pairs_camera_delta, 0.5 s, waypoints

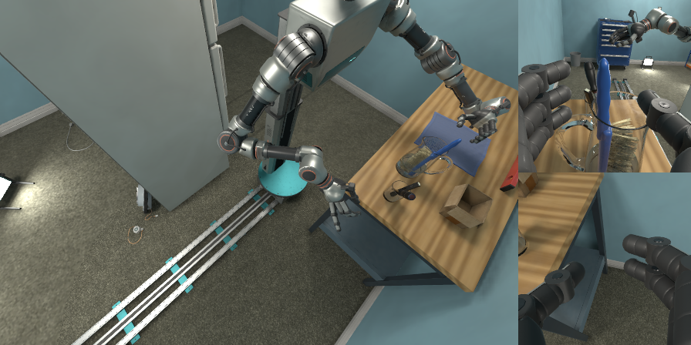R 355 129 804, 75 61 24, -48 76 -43, 34, tips 0 -27 145, 23 24 146, 0 25 146, -23 102 129. L 872 -173 890, -80 52 -31, -60 -72 36, 59, tips 0 39 145, 23 -38 147, 0 -38 146, -23 -38 146. Base. Camera 1855, 3 -48 -88

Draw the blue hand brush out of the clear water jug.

R: position x=+0 y=+0 z=+0 rotation rx=+0.2 ry=+0.1 rz=-0.2 grip=-1 thumb thumb_x=+0 thumb_y=+0 thumb_z=+0 index index_x=+0 index_y=+0 index_z=+0 middle middle_x=+0 middle_y=+0 middle_z=+0 ring ring_x=+0 ring_y=+0 ring_z=+0 | L: position x=-45 y=+45 z=+9 rotation rx=+0.0 ry=+0.1 rz=-0.3 grip=-13 thumb thumb_x=+0 thumb_y=-6 thumb_z=+0 index index_x=+0 index_y=+6 index_z=+0 middle middle_x=+0 middle_y=+5 middle_z=+0 ring ring_x=+0 ring_y=+5 ring_z=+0 | base forward=+0 left=+0 turn_left=+0.0
